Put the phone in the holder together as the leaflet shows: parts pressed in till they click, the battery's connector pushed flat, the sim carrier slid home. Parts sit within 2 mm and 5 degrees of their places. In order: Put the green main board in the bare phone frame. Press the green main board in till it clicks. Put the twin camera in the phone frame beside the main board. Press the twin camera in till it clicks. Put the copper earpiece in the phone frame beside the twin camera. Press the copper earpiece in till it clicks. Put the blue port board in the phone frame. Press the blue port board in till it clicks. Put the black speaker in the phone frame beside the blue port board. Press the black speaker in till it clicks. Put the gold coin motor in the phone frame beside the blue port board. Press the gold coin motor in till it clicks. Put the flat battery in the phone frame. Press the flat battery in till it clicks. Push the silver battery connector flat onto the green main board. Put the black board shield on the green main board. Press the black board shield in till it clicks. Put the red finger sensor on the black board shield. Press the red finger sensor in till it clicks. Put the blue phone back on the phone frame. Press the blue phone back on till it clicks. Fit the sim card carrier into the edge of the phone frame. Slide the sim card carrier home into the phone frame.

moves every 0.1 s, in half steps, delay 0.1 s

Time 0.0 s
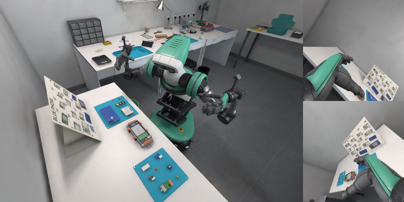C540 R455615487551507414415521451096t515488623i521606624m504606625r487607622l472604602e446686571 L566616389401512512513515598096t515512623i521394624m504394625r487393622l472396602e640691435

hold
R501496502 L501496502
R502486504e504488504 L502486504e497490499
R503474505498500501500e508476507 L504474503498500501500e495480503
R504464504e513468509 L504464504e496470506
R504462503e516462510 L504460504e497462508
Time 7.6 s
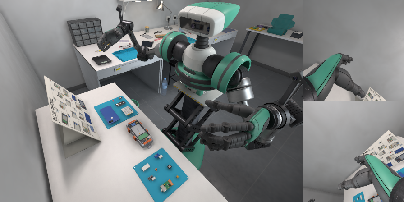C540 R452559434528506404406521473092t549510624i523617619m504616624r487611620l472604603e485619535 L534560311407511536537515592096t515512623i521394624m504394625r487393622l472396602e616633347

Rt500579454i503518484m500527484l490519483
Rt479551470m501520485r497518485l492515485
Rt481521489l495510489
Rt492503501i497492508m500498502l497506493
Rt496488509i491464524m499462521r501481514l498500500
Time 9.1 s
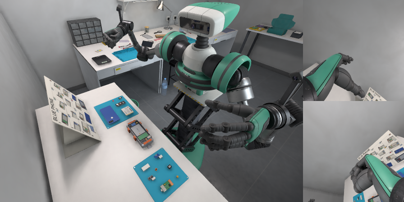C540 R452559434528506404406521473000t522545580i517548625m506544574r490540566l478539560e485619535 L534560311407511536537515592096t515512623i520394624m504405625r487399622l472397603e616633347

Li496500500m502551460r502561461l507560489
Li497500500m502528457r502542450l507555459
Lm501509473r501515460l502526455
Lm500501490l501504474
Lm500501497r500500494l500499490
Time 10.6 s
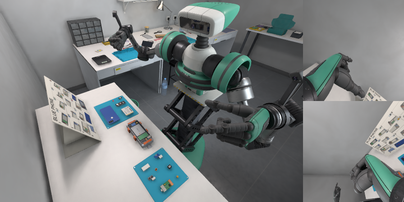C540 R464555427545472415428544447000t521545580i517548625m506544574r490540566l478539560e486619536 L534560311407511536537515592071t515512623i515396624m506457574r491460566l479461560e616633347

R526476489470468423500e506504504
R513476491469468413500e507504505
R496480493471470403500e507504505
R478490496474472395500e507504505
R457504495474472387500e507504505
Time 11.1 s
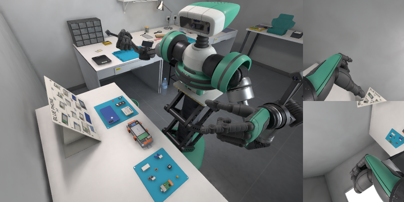C540 R466547426521422441491558419000t521545580i517548625m506544574r490540566l478539560e488619537 L534560311407511536537515592071t515512623i515396624m506457574r491460566l479461560e616633347

R440524492477476379500e508502507
R428550487481480375500e510502506
R427580483487482372500e510504506
R431606479490486370500
R444630477497490369500
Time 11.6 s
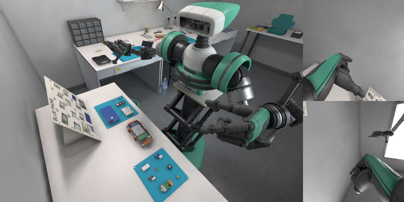C540 R446561423440436452554511417000t521545580i517548625m506544574r490540566l478539560e490620539 L534560311407511536537515592071t515512623i515396624m506457574r491460566l479461560e616633347

R462650479500494372500e509498509
R482660482502496376500e513514500
R503662480499496384500e518532491
R525654478499496391500e520540486
R545642475500494399500e522544482
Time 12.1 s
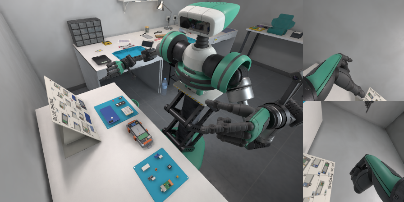C540 R439606416419527448536452420000t521545580i517548625m506544574r490540566l478539560e493623539 L534560311407511536537515592071t515512623i515396624m506457574r491460566l479461560e616633347

R563624475501490410500e523540484
R573604476503488418500e519534484
R577584479503488427500e517528485
R573564481502488438500e515522486
R566548484504490451500e512518489
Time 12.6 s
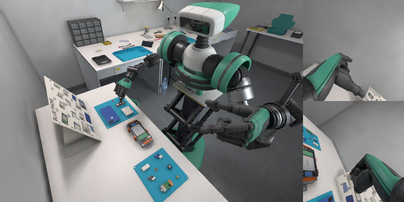C540 R458637410466575443499439421000t521545580i517548625m506544574r490540566l478539560e499634535 L534560311407511536537515592071t515512623i515396624m506457574r491460566l479461560e616633347

R555534488503492462500e509516491
R539520494502494472500e506510495
R523512497501496484500e504506496
R508504498
R502500499499498498500
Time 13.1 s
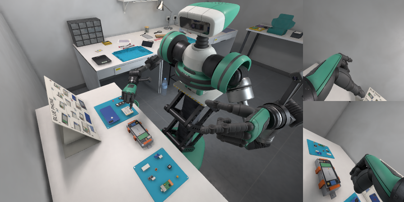C540 R470644407491582443488443419000t521545580i517548625m506544574r490540566l478539560e502637532 L534560311407511536537515592071t515512623i515396624m506457574r491460566l479461560e616633347

hold
hold
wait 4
R499498503
hold
R500500500
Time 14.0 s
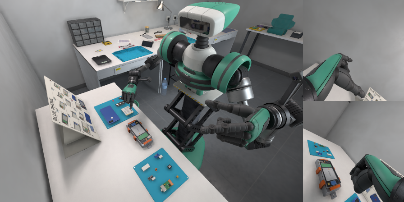C540 R470644408492582443488442419000t521545580i517548625m506544574r490540566l478539560e502637533 L534560311407511536537515592071t515512623i515396624m506457574r491460566l479461560e616633347

hold
L496510500495504498500t500495501i500505501
L488534499483514497500t500490501i500510501
L482552500473520496500t500488501i500512500
L478558500469522496500t500489499i500508498
L478558500469522496500t500489494i500509490
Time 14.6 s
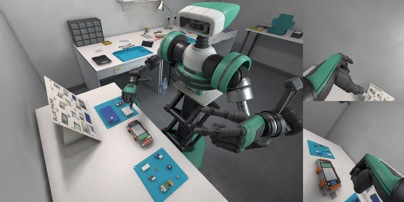C540 R470644407492582443488442419000t521545580i517548625m506544574r490540566l478539560e502637533 L532568311412519543547526584053t515501624i515409626m506457574r491460566l479461560e614637350

L479560502469524496500t500488486i500511483
L479558502469524496500t501489484i501510485
L479558502470522495500t500493490i500503493
L480556501470522495500t500495495i500503498
L479558502469522496500t500494499i501505499m500500499r500500499l500499499
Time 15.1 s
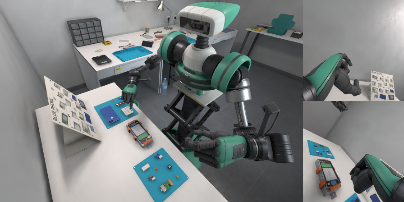C540 R470644407492582443488442419000t521545580i517548625m506544574r490540566l478539560e502637533 L526583312422534552563544565029t516484608i516423608m506457574r491460566l479461560e611639351

L479558502469522496500t500499499i500500499m500499500l500499500
L479558502469522496500i500499500
L479556502469522496500i500499500
L479558502470522495500r499500501
L479556504470522493500m500501500
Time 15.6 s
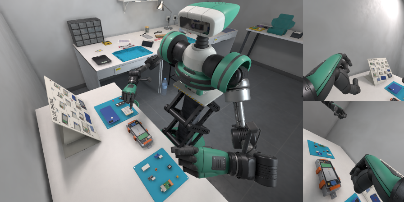C540 R470644407492582443488442419000t521545580i517548625m506544574r490540566l478539560e502637533 L521600313435553555575556535027t516482607i516424607m506456574r491460566l479460560e607638349

L479556504468522494500
L479558504469522496500
L479558504469522496500
L479558504470522495500
L479556504470522495500
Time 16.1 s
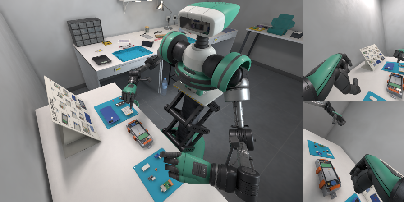C540 R470644407492582443488442419000t521545580i517548625m506544574r490540566l478539560e502637533 L516616313449570549582558502026t516482607i516425607m506457574r490460566l479460560e602636347

L478558505469522496500
L478558505469522496500
L479558504469522496500
L480558505470522495500
L479558506470522495500
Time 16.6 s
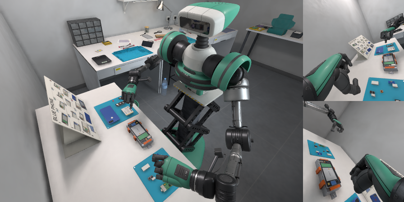C540 R470644407492582443488442419000t521545580i517548625m506544574r490540566l478539560e502637533 L510633314461585537581550469026t516482607i516425607m506457574r490460566l479460560e597634345

L479560506469522496500
L484546504473518496500
L492524502
hold
L500500500500500500500
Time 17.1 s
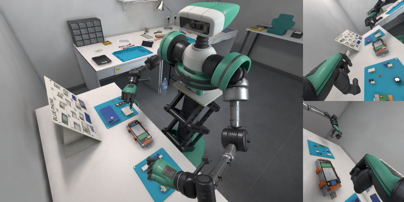C540 R470644407492582443488442419000t521545580i517548625m506544574r490540566l478539560e502637533 L506646315470593522576537446026t516482607i516425607m506457574r490460566l479460560e593632344

hold
L500498500
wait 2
L513522500492508497500t500498500i500502500
L524544499481516494500t500497499i500503499r500500499
L526552498478520491500t501487497i502512496m500500498r500500498l500500498
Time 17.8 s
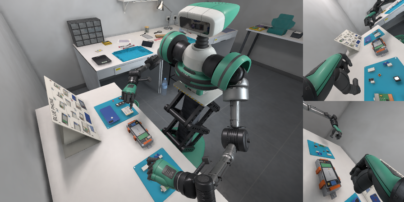C540 R470644407492582443488442419000t521545580i517548625m506544574r490540566l478539560e502637533 L507649315472594519574534442025t516481607i516426607m506457574r490460566l479460560e594633344

L526550498478520491500t501497500i500503501m500499500r501500500l500501500
L528554497478520491500t501492498i501508498m500500499r500500499l500500499
L528552497478520491500t500504501i499496502m500500501r500500501l500500501
L526552498478520491500
L526548498480518492500
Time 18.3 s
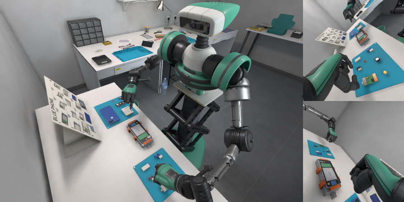C540 R470644407492582443488442419000t521545580i517548625m506544574r490540566l478539560e502637533 L514662314481598505564516425012t517473605i518434606m506457573r490460565l478461559e597633344

L516530501488512495500
hold
L500500500
hold
hold
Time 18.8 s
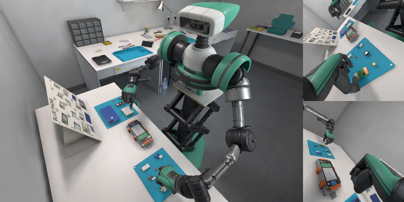C540 R470644407492582443488442419000t521545580i517548625m506544574r490540566l478539560e502637533 L518669313485599497558506419020t517477606i517429608m506457574r490460566l478461560e599633344

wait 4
L499498503
hold
hold
hold
L503524501497500499500
L503546501495500498500
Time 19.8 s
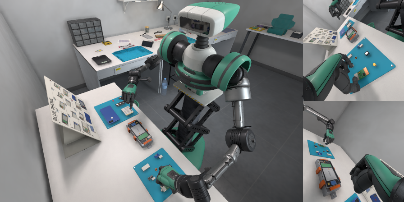C540 R470644407492582443488442419000t521545580i517548625m506544574r490540566l478539560e502637533 L518669313484599497558506419020t517477606i517429608m506457574r490460566l478461560e599633344

L501546502
L498528501
L500516500
L502510499
hold
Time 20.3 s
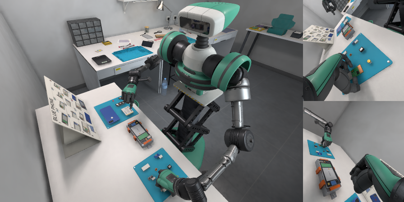C540 R470644407492582443488442419000t521545580i517548625m506544574r490540566l478539560e502637533 L518678313485599495558504419020t517477606i517429608m506457574r490460566l478461560e599635346

hold
Lt500498500i500503500
Lt501495500i501505500
Li501505500
Li500505500
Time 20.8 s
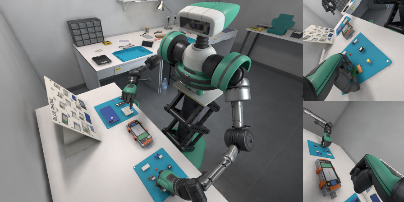C540 R470644407492582443488442419000t521545580i517548625m506544574r490540566l478539560e502637533 L518678313485599495558504419015t517474606i517433608m506457574r490460566l478461560e600635346

Lt500501500i500502500
Li500502499m500500499r500500499l501500499
Lt500498499i501503498m500500497r500500497l501500497
Lm500500497
Lt500496499i501504499m500500497r500500497l501500497
Lm500500497r500500497
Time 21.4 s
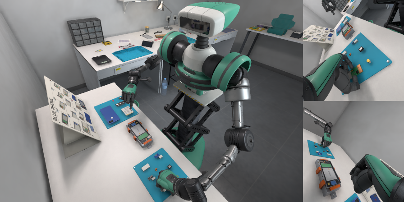C540 R470644407492582443488442419000t521545580i517548625m506544574r490540566l478539560e502637533 L518678313485599495558504419013t518474606i518434608m506457572r490460564l479461557e600635346

Lm500500497r500500497l500500498
Lm500500497r500500497l500500498
hold
R502504499500502500500 Lm500500497r500499498l500499498
R509528487500506500500 L499492503
